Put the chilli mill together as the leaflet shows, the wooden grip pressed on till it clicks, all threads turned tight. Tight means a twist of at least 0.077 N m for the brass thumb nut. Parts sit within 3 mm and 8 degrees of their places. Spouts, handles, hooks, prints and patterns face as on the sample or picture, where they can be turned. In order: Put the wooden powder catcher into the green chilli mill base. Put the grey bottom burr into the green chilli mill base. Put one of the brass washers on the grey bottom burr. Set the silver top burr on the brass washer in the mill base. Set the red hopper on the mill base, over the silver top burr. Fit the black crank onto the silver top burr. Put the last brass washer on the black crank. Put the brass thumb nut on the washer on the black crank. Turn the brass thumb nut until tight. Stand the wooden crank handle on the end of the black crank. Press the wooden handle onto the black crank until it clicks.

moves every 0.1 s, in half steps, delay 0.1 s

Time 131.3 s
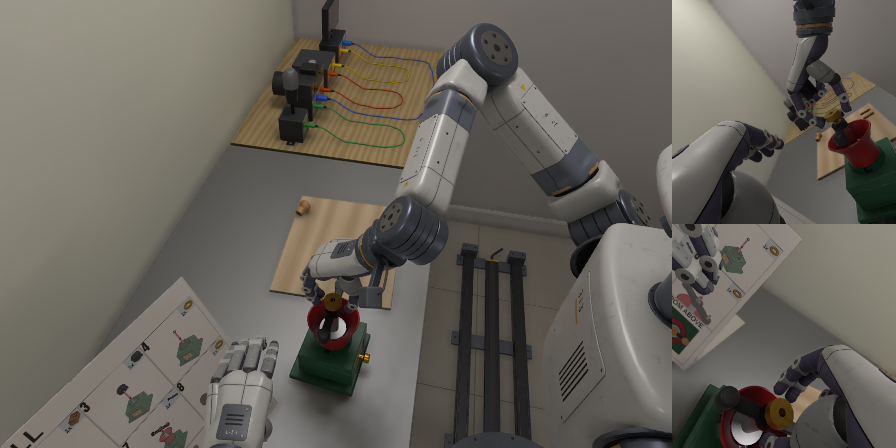C546 R499659362500600501402500519038t515520625i523573625m506574625r490540566l478539559e559595434 L476656323504582557495557418096t515512623i521394624m504394625r487393622l472396602e523666225

R498502502498396500500
R498502502500400500500
R498500500500406500500
R496500501498408498500e485586529
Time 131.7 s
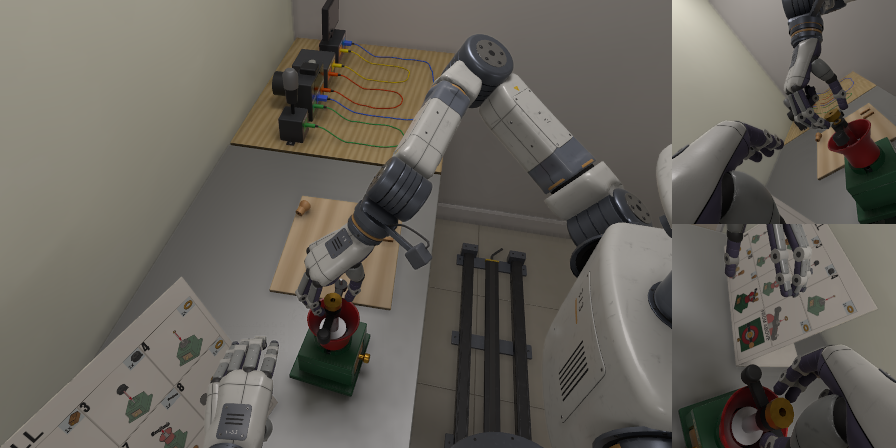C546 R499659362500600501414500448038t515520625i523573625m506574625r490540566l478539559e563608447 L476656323504582557495557418096t515512623i521394624m504394625r487393622l472396602e523666225

R496500501498404498500e462616513
R498502502500398498500e448622493
R498502502500392500500
R498502500500386500500t500506500i500495500m500495500
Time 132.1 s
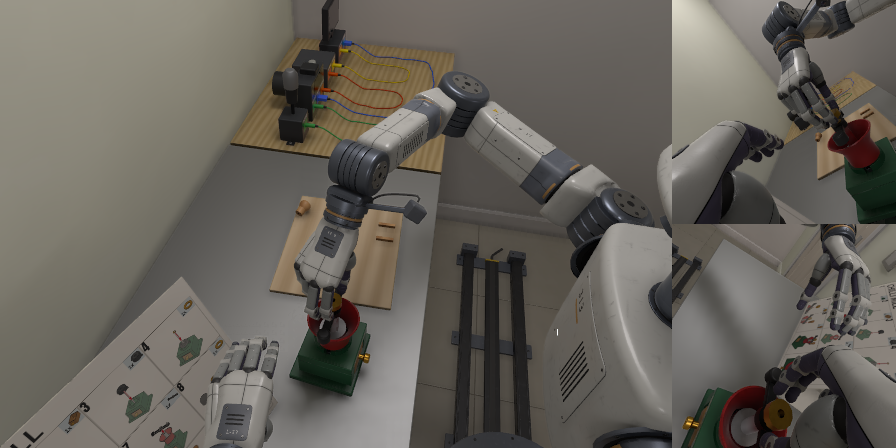C546 R499659362500600500467500406038t515520625i523573625m506574625r490540566l478539559e554630446 L476656323504582557495557418096t515512623i521394624m504394625r487393622l472396602e523666225

R500500498500384500500
R500500498500396500500t500505500i500495500m500495500
R498500498500440500500t500505500i500495500m500495500
R500500500500492500500t500505500i500495500m500495500e495494493
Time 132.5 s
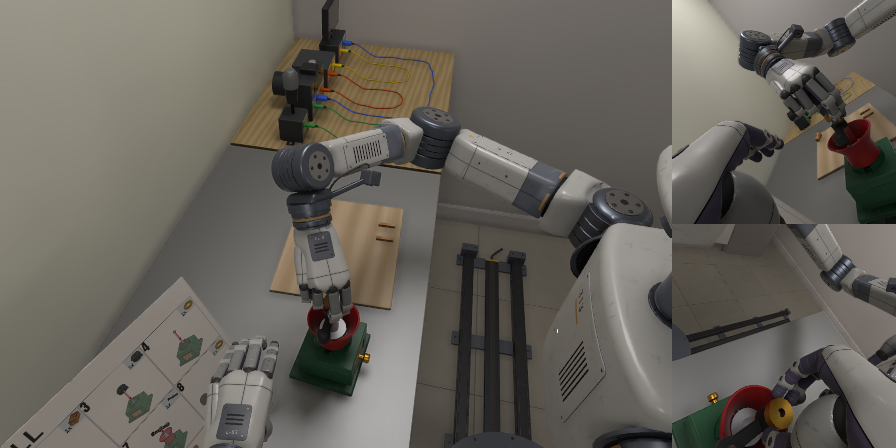C546 R499659362500600500534500406028t515526625i523568625m506569625r490540566l478539559e544634436 L476656323504582557495557418096t515512623i521394624m504394625r487393622l472396602e523666225

R502500502502552502500t499500500i500498500m500495500e529488538
R502500502502594502500i500501500m500495500
R502500502500614500500t501508498i499496499m500497499r500500499e565474570
R500502502500614500500t503517495i499492498m500494497r500500497l501500498
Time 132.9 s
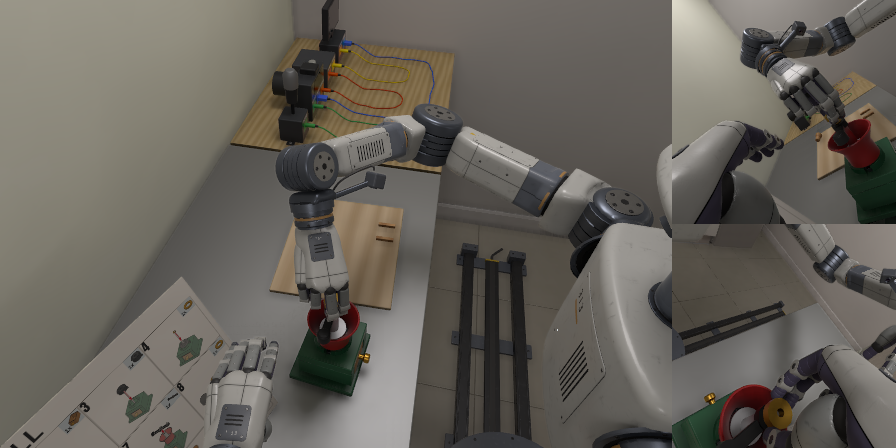C546 R499659362500600501510501401024t514526625i524566626m506565626r490540566l478539559e548633441 L476656323504582557495557418096t515512623i521394624m504394625r487393622l472396602e523666225

R502500502500606500500t503524492i499488496m499490495e556440541
R502500500498602502500t503522493r500500497l501500497
R502500498498598502500r500500497
R502500498500596502500i498488497r500500497l500500498
